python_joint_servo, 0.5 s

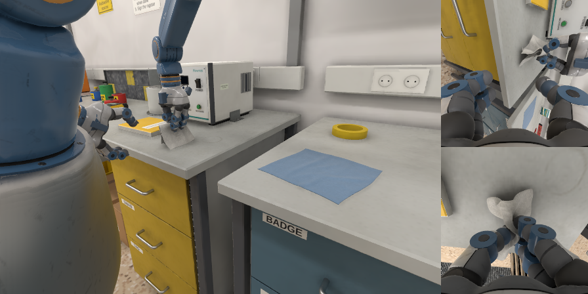R joints 24 58 25 84 125 -53 -22, 547 -231 947, -1 0 -100, -63 -77 1, 0, tips 0 -10 116, 16 8 119, -16 7 119. L joints 32 89 47 129 10 -57 82, 415 -110 953, 58 -58 -58, 40 -41 82, 60, tips 0 43 116, 16 -40 117, -15 -40 118. Torso joints 298. Camera -198 -318 1135, 93 -7 -35, -9 -100 -4
right.servo_j([0.418, 1.005, 0.434, 1.461, 2.183, -0.922, -0.387])
right.gripper.move(0.000)
right.move_thumb(0.000, -0.010, 0.116)
right.move_index(0.016, 0.008, 0.119)
right.move_middle(-0.016, 0.007, 0.119)
left.servo_j([0.555, 1.552, 0.827, 2.255, 0.171, -0.989, 1.434])
left.gripper.move(0.060)
left.move_thumb(0.000, 0.043, 0.116)
left.move_index(0.016, -0.040, 0.117)
left.move_middle(-0.015, -0.040, 0.118)
torso.move(0.298)

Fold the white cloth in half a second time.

right.servo_j([0.490, 0.945, 0.483, 1.539, 2.202, -0.836, -0.414])
right.move_thumb(0.000, -0.002, 0.111)
right.move_index(0.015, 0.002, 0.116)
right.move_middle(-0.015, 0.002, 0.117)
left.servo_j([0.555, 1.551, 0.827, 2.253, 0.173, -0.988, 1.433])
left.move_middle(-0.015, -0.040, 0.117)
